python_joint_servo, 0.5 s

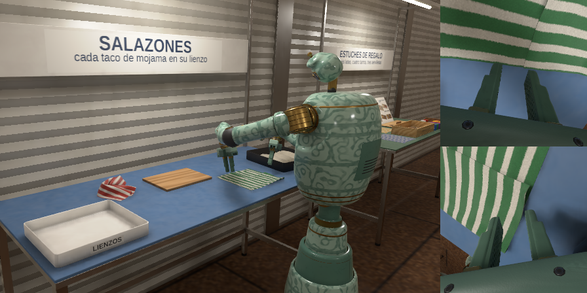R joints 32 4 -12 93 153 159 108, 448 -106 71, -13 44 -89, 50 -74 -45, 28. L joints 72 21 -76 65 120 -120 -5, 506 155 64, -26 0 -97, -96 -2 26, 28. Torso joints 403. Base. Camera -795 1474 643, 70 -67 -24, -69 -73 2
right.servo_j([0.559, 0.077, -0.216, 1.624, 2.668, 2.767, 1.878])
right.gripper.move(0.028)
left.servo_j([1.258, 0.365, -1.328, 1.129, 2.098, -2.099, -0.095])
left.gripper.move(0.028)
torso.move(0.403)
base.move(0.000, 0.000, 0.000)

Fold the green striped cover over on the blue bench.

right.servo_j([0.707, 0.147, -0.423, 1.540, 2.762, 2.720, 1.731])
right.gripper.move(0.031)
left.servo_j([1.270, 0.382, -1.320, 1.198, 2.027, -2.057, -0.072])
left.gripper.move(0.031)
